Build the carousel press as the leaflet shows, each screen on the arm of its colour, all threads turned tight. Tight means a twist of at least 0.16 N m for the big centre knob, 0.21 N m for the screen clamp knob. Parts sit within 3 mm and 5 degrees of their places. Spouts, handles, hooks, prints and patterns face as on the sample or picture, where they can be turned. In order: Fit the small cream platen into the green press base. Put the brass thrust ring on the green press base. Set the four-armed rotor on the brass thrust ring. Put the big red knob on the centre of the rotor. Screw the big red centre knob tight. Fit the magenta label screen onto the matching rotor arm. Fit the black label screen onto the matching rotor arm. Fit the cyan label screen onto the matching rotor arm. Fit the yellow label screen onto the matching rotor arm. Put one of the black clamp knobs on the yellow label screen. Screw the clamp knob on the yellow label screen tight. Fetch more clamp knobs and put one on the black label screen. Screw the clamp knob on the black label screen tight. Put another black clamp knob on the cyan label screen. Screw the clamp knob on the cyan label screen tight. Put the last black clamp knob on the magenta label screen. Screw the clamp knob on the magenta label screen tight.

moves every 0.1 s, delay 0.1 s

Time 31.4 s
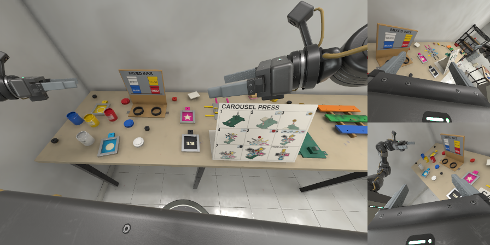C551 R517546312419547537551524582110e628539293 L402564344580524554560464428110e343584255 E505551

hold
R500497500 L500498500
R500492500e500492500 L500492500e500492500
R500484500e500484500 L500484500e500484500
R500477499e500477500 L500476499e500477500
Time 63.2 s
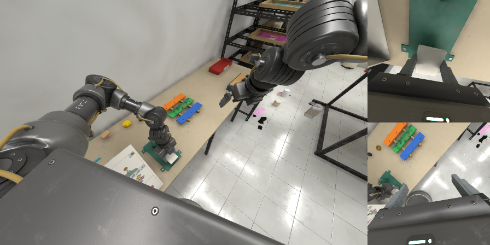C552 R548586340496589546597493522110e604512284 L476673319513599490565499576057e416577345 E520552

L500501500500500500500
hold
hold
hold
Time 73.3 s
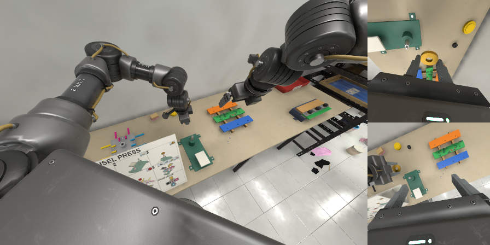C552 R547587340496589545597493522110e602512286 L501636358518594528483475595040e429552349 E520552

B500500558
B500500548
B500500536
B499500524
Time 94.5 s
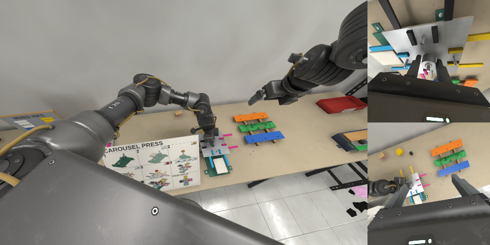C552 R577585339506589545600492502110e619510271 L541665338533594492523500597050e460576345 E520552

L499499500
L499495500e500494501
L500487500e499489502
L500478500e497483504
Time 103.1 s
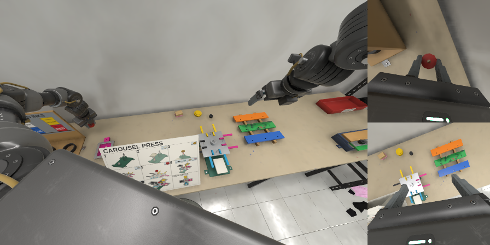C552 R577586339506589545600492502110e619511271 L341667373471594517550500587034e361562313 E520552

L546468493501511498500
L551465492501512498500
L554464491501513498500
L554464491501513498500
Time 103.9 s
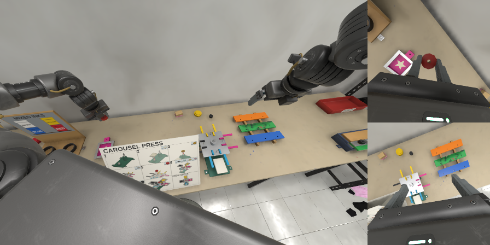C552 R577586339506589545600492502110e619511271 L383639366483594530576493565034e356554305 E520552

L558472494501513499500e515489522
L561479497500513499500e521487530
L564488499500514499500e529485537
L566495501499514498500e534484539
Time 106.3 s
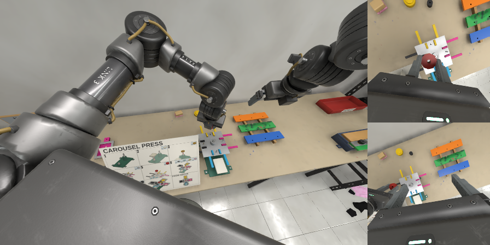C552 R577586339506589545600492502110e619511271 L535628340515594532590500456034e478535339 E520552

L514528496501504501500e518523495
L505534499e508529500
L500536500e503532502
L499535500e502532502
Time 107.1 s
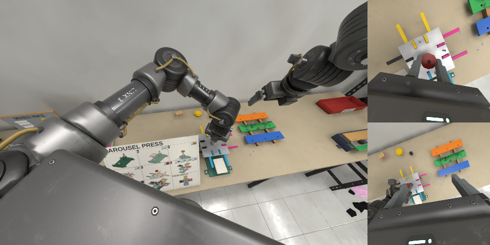C552 R577586339506589545600492502110e619511271 L541652338515594532588503452034e484554338 E520552

hold
hold
hold
hold
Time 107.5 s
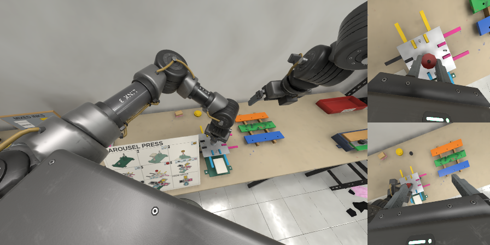C552 R577586339506589545600492502110e619511271 L540652338515594532588503452034e484554338 E520552

hold
L500501500
L500502500
L500504499500499501500
L500506499
L500507500
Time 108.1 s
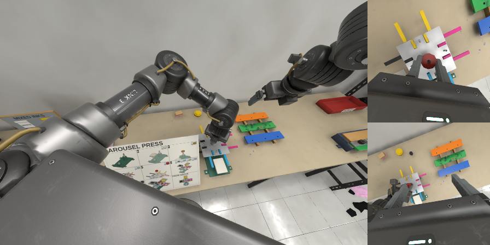C552 R577586339506589545600492502110e619511271 L541653338514594532588503453034e485555338 E520552

L500506500
L500504500
L500503500
hold
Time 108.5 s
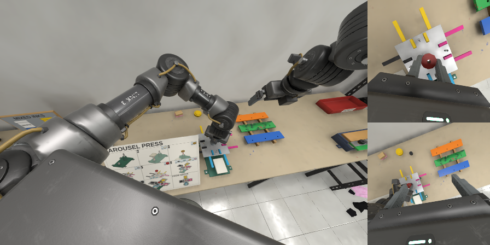C552 R577586339506589545600492502110e619511271 L541655338514594532588503453034e485557337 E520552

hold
hold
L500501500
L500503500
L500504500
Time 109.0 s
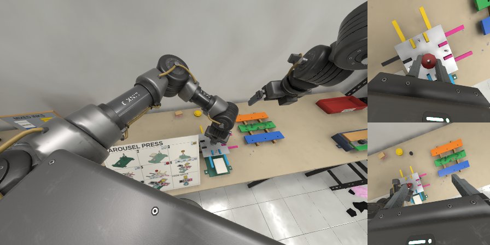C552 R577586339506589545600492502110e619511271 L541657338514594532588503453034e485557337 E520552

L500503499
L500502499500500500500
hold
hold
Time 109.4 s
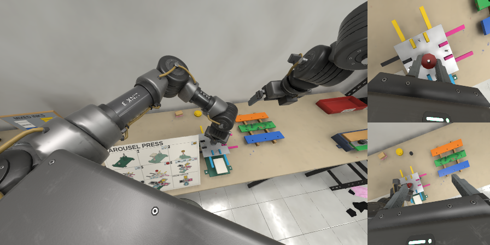C552 R577586339506589545600492502110e619511271 L541657338514594532588503453034e485558338 E520552

hold
L500501499500500500512
L500500499499499500500
L500500499497494500500
L500500500494488499500
L500500500490481498500
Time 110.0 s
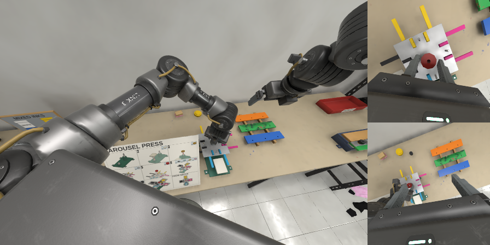C552 R577586339506589545600492502110e619511271 L541657338513594531590502456046e485558337 E520552

L499501500486475498500
L499501500485471499500
L500501500486471500500
L500501499487472502500
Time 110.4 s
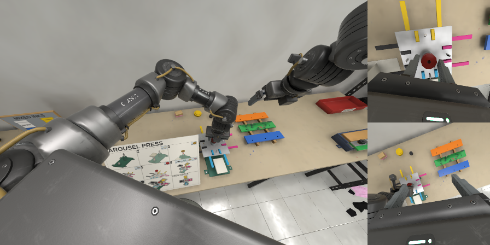C552 R577586339506589545600492502110e619511271 L541657338506599516600495493046e483562338 E520552

L500501499487471502500
L500500499490467502500e504505496
L500500499494463501500e505500497
L500500500497457501500e504495498
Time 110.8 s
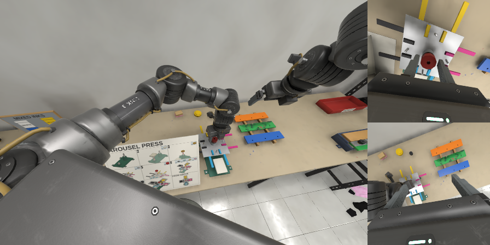C552 R577586339506589545600492502110e619511271 L541658338500600501593499537046e485565337 E520552

L499500500499452500500e500498501
L500499500500457500500e500496500
L500499500501466500460
L500500500500481500460
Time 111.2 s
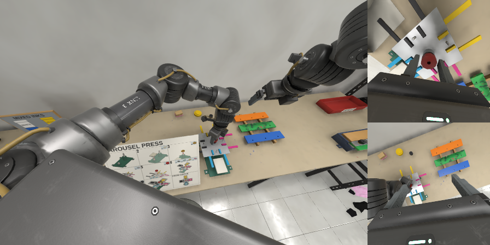C552 R577586339506589545600492502110e619511271 L541658338500600500556500583046e485563337 E520552

L499501499500493500460
L499500500500499500490
L499500500500502500490
L499500500500512500490
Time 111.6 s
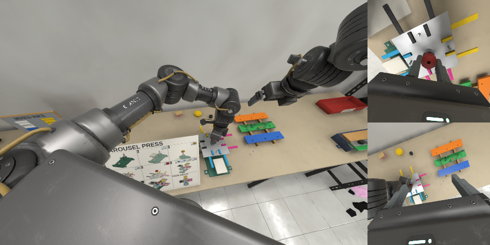C552 R577586339506589545600492502110e619511271 L541658338500600500546500589034e485564337 E520552

L499500500500525500500
L499501500500539500500e503487499
L499501500500550500500
L499501500500555500500
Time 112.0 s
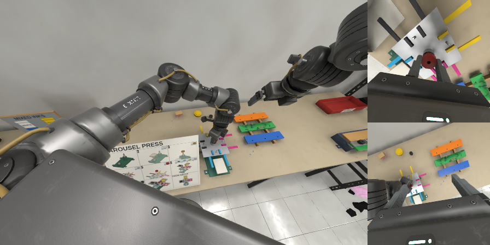C552 R577586339506589545600492502110e619511271 L541658338500600500577500564034e486560337 E520552

L500501500500556500500
L500501500500556500500
L500501500500555500500
L500501500500556500500e505491497
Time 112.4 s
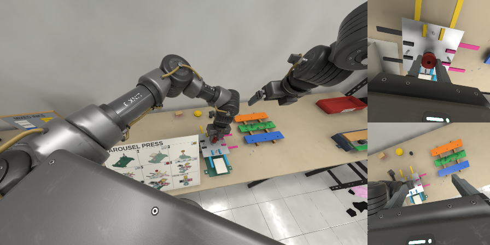C552 R577586339506589545600492502110e619511271 L541658338500600500600500501034e488556336 E520552

L500501500500556500500e502498500
L500501500500556500500e500502501
L500502500500555500500
L501502500500555500500e502501499
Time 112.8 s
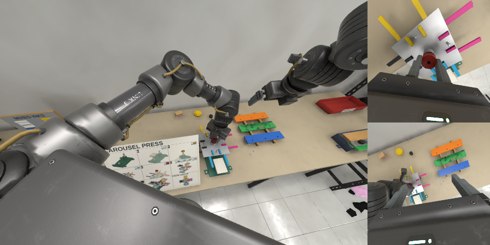C552 R577586339506589545600492502110e619511271 L540657338500600500572500430034e489553335 E520552

L501502500500555500500e500504500
L501502500500556500500e500503500
L501502500500556500500e502500500
L501502500500556500500e502501501
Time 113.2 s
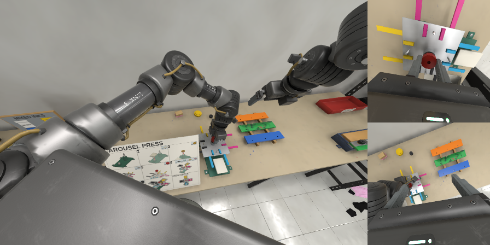C552 R577586339506589545600492502110e619511271 L540658338500600500492500400034e490553335 E520552

L501502499500555500500e501501500
L501502499500555500500e500503500
L501502499500556500500e500504501
L501503499500555500500
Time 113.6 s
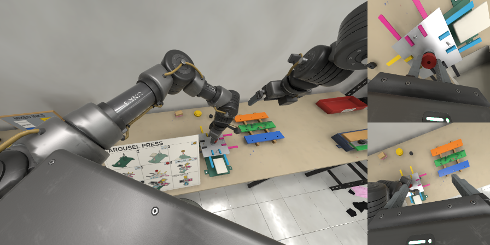C552 R577586339506589545600492502110e619511271 L540657338500600500425500434034e489553335 E520552

L501503499500554500500
L501503499500546500500
L500503499500535500500
L500503499500520500500
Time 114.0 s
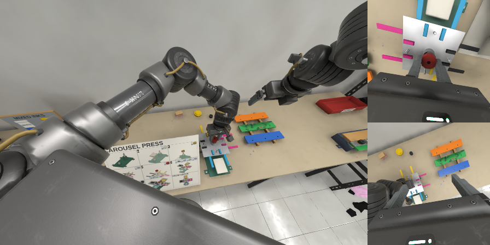C552 R577586339506589545600492502110e619511271 L541657338500600500400500492034e491550334 E520552

hold
hold
hold
L500501499500488500512
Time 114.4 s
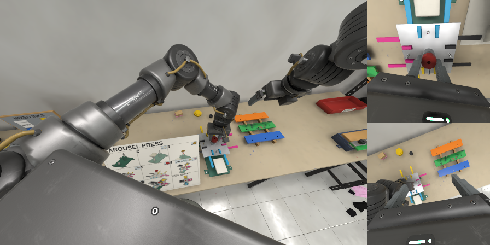C552 R577586339506589545600492502110e619511271 L541657338500600500400500510034e492549334 E520552

L500500499500474500500
L500500499500459500500
L500500500500450500500
L500500500500446500500
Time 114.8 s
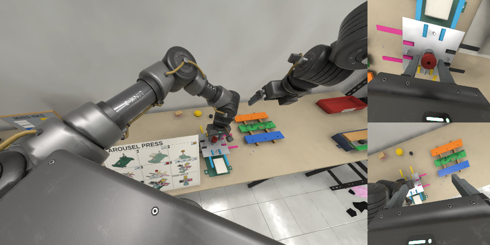C552 R577586339506589545600492502110e619511271 L540657338500600500402500478046e490551334 E520552

L500500500500445500500
L500500500500445500500
L500500500500444500500
L500500500500444500500
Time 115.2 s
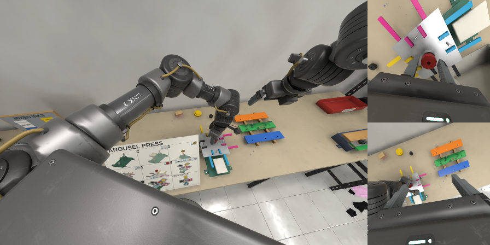C552 R577586339506589545600492502110e619511271 L541657338500600500445500417046e487557336 E520552

L500500500500444500500
L500500499500444500500e498512501
L500500500500444500500e499505500
L500499500501444500500e500500500
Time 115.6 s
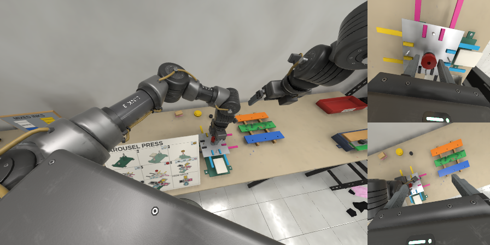C552 R577586339506589545600492502110e619510271 L541657338500600500530500405046e485563337 E520552

L500500500500445500500e500501500
L500501499500445500500e501502500
L500500500500444500500e501500500
L500500499500445500500e500501500
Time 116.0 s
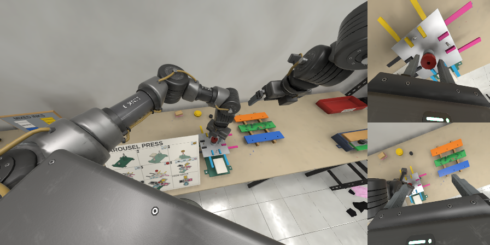C552 R577586339506589545600492502110e619511271 L541657338500600500589500454046e485563337 E520552

L500499500500445500500e500500500
L499500500500445500500e500500500
L499500499500444500500e500500500
L500500499500444500500e500500500
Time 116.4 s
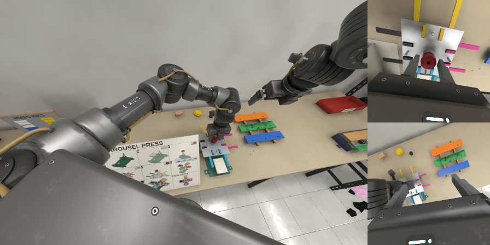C552 R577586339506589545600492502110e619510271 L541657338500600500598500520046e485564337 E520552

L500500499500444500500e500502500
L500500500500445500500e499500500
L500499500500446500500e498501500
L500500500500455500500e501497499
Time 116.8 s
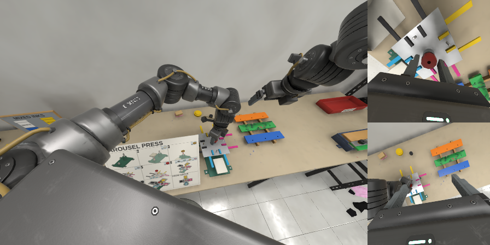C552 R577586339506589545600492502110e619511271 L541657338500600500555500583046e485564337 E520552

L500500500500465500460
L500500500500481500460
L499501499500492500460
L499500499500499500490
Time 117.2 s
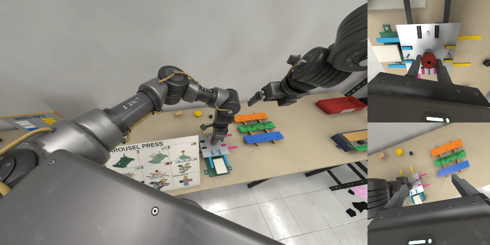C552 R577587339506589545600492502110e619511271 L541658338500600500507500600035e485565337 E520552

L499500499500503500490
L499500499500513500490
L499500499500526500490
L499500499500541500500
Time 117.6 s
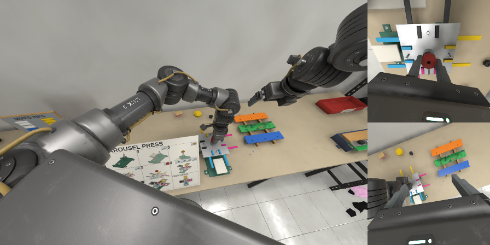C552 R577587339506589545600492502110e619511271 L541658338500600500513500599034e485565337 E520552

L500500499500552500500e505483498
L500500500500556500500
L500500500500558500500
L500500500500557500500
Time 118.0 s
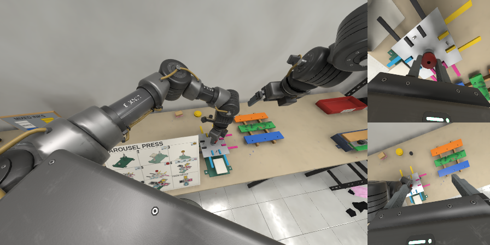C552 R577587339506589545600492502110e619511272 L541658338500600500578500563034e488558336 E520552

L500500500500558500500
L500500500500557500500e505490498
L500500500500558500500e502497499
L500500500500557500500e500501501
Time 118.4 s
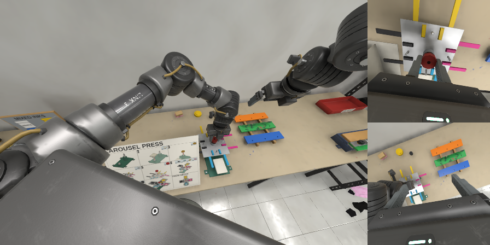C552 R577586339506589545600492502110e619511271 L541658338500600500600500497034e489554335 E520552

L500500500500557500500e500501500
L500500500500557500500e501500500
L501500500500558500500e501501500
L501500500501557500500e500503501
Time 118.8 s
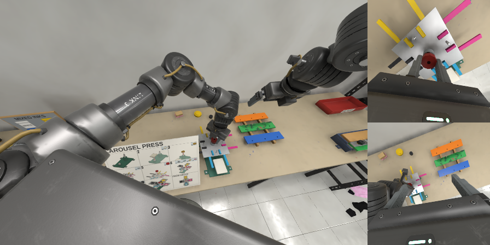C552 R577587339506589545600492502110e619511271 L540659338500600500559500420034e489554335 E520552

L501500500500557500500
L501500500500557500500e502499500
L501500500501558500500e500501500
L501500499501558500500e500501501
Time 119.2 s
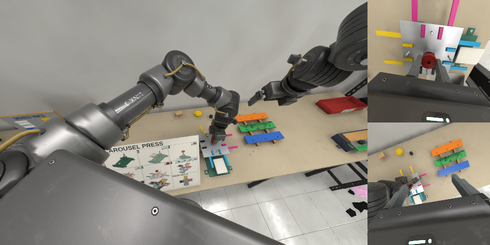C552 R577586339506589545600492502110e619511271 L540658338500600500494500400034e490553335 E520552

L501500499500557500500e501500499
L501500499500558500500e501501500
L501500499501555500500
L501500499500547500500
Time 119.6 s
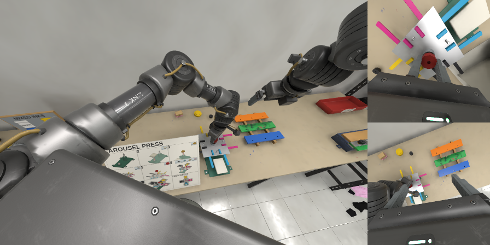C552 R577586339506589545600492502110e619511271 L540658338500600500417500444034e490553335 E520552

L501500499500536500500
L501500498500521500500
hold
hold
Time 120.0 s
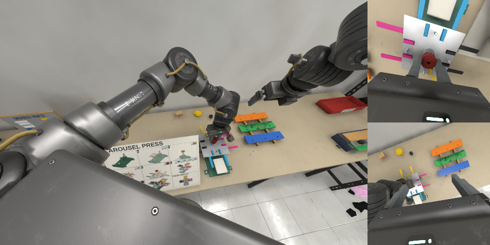C552 R577586339506589545600492502110e619511271 L541658338500600500401500483034e491550334 E520552

hold
hold
L500500499500488499512
L500500499500474499500
